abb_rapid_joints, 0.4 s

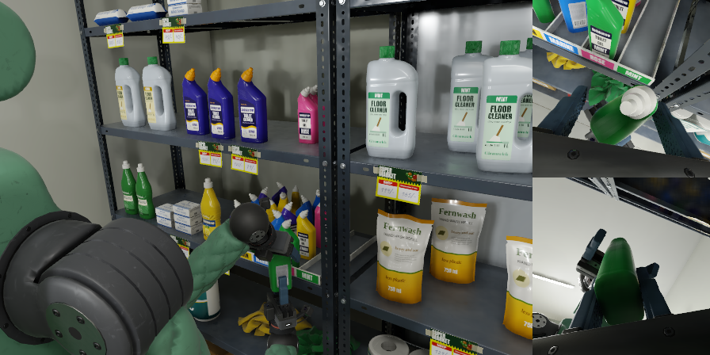R joints 10 8 -17 87 10 86 -65, 682 -169 66, 0 0 100, 75 66 0, 36. L joints 33 -3 -49 114 -10 -106 43, 696 -170 124, 71 -4 -71, -5 -100 0, 77. Torso joints 694. Base. Camera -236 -583 642, 86 41 -29, 41 -91 -6
T_ROB_R: MoveAbsJ [9.6,7.7,-17.1,86.8,9.9,86.4,-65.3], vmax, fine, tool0;
T_ROB_R: g_MoveTo 35.8;
T_ROB_L: MoveAbsJ [32.7,-3.0,-49.0,114.0,-10.4,-106.0,42.8], vmax, fine, tool0;
T_ROB_L: g_MoveTo 77.3;
Set_torso [693.5];
Set_base [0.0,0.0,0.0];

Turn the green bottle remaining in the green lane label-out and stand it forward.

T_ROB_R: MoveAbsJ [10.8,10.9,-21.1,86.8,13.4,87.3,-53.1], vmax, fine, tool0;
T_ROB_R: g_MoveTo 26.2;
T_ROB_L: MoveAbsJ [32.4,-1.8,-49.1,115.2,-8.8,-103.1,41.2], vmax, fine, tool0;
Set_base [-0.1,0.0,0.0];
